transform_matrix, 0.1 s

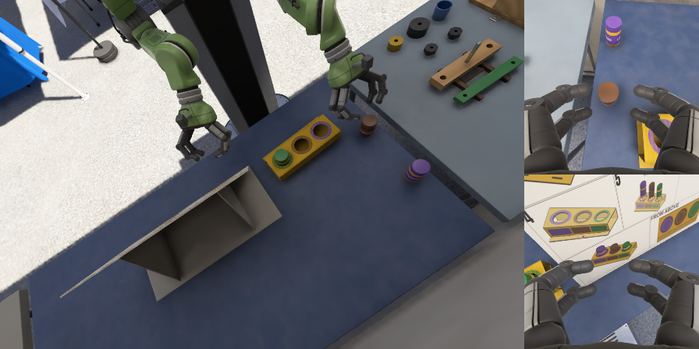R 371 -247 119, 59 -31 -74, -46 -89 0, 42, tips 18 -29 131, 18 29 130, -18 29 131, -18 -29 131. L 494 162 94, 67 5 -74, 8 -100 0, 54, tips 18 35 134, 18 -34 135, -18 -35 134, -18 35 134. Base. Camera 755 -153 655, -43 0 -90, 49 84 -23
right matrix: 0.658 -0.463 0.594 0.371 -0.345 -0.887 -0.308 -0.247 0.669 -0.003 -0.743 0.119; gripper: 0.042; thumb: 0.018 -0.029 0.131; index: 0.018 0.029 0.130; middle: -0.018 0.029 0.131; ring: -0.018 -0.029 0.131
left matrix: 0.739 0.080 0.669 0.494 0.059 -0.997 0.055 0.162 0.671 -0.001 -0.741 0.094; gripper: 0.054; thumb: 0.018 0.035 0.134; index: 0.018 -0.034 0.135; middle: -0.018 -0.035 0.134; ring: -0.018 0.035 0.134
base: 0.000 0.000 0.000

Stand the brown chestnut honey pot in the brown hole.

right thumb: 0.019 -0.030 0.131
left matrix: 0.739 0.080 0.669 0.498 0.059 -0.997 0.055 0.163 0.671 -0.001 -0.742 0.090; middle: -0.018 -0.034 0.135; ring: -0.018 0.034 0.135
